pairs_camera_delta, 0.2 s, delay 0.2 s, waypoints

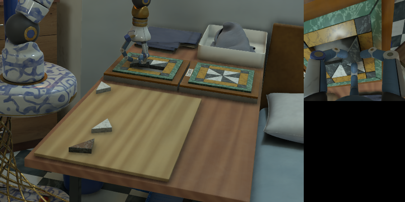R -58 -156 2008, -7 92 38, -53 -35 77, 32, tips 0 -25 133, 21 12 133, -20 11 133. Base. Camera 723, 7 -91 -40

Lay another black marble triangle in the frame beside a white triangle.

position x=-1 y=+8 z=+3 rotation rx=+0.0 ry=+0.1 rz=+0.0 grip=-15 thumb thumb_x=+0 thumb_y=+5 thumb_z=-2 index index_x=-7 index_y=-4 index_z=-4 middle middle_x=+7 middle_y=-4 middle_z=-4 | base forward=+0 left=+0 turn_left=+0.0
